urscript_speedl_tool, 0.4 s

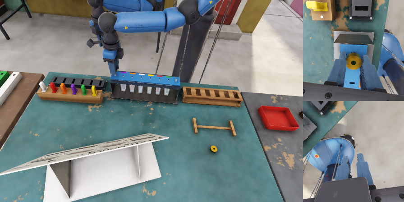R -215 531 790, 1 100 0, -84 0 55, 16. L -135 543 615, 0 100 0, 20 0 98, 28. Base. Camera 692, 6 78 62, 100 -8 0

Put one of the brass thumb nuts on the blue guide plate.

speedl(in_tool([0.000, 0.000, 0.000, 0.00, 0.00, 0.00]), a=5) # right
rq_move(211) # right
speedl(in_tool([-0.004, 0.003, 0.029, 0.00, 0.00, 0.00]), a=5) # left
rq_move(208) # left
set_base([0.000, 0.000, 0.000])
